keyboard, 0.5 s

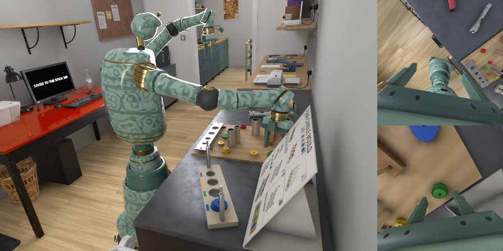R 310 514 931, -14 98 -12, 64 0 -77, 62. L 108 201 1543, 0 100 0, 24 0 -97, 110. Base. Camera 569, -3 38 92, 100 8 0

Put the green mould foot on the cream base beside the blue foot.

R> f22
